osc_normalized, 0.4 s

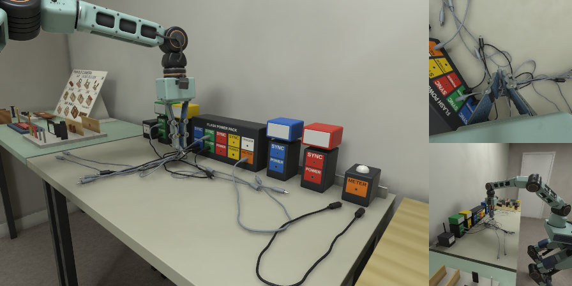R 631 45 92, -1 -8 -100, -99 16 0, 11. Base. Camera 115 -564 312, 71 65 -27, 68 -74 2

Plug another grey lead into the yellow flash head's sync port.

[0.138, 0.253, 0.139, -0.195, -0.020, 0.757, 1.00, 0.000, 0.000, 0.000]
